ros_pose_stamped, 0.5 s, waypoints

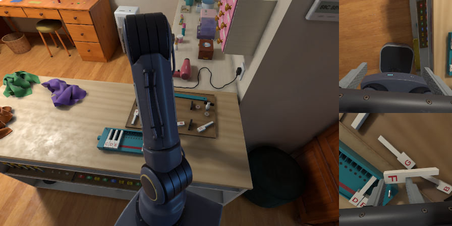R 237 -476 852, 0 -1 -100, -49 -87 1, 39. L 375 43 1175, 0 0 -100, 0 -100 0, 110. Base. Head -68 52. Camera 0 -71 1535, 23 -57 -79, -93 -37 0
right_pose: {position: {x: 0.2370, y: -0.4764, z: 0.8521}, orientation: {x: 0.968, y: -0.252, z: 0.002, w: 0.006}}
right_gripper: {position: 0.0388}
left_pose: {position: {x: 0.3748, y: 0.0428, z: 1.1747}, orientation: {x: -1.000, y: 0.000, z: 0.001, w: 0.001}}
left_gripper: {position: 0.1100}
base: {forward: 0.0000, left: 0.0000, turn_left: 0.000}
head: {pan: -1.190, tilt: 0.903}

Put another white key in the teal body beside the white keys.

right_pose: {position: {x: 0.3199, y: -0.3581, z: 0.8506}, orientation: {x: 0.997, y: 0.083, z: 0.000, w: 0.005}}
right_gripper: {position: 0.0293}
left_pose: {position: {x: 0.3747, y: 0.0431, z: 1.1747}, orientation: {x: -1.000, y: 0.000, z: 0.000, w: 0.000}}
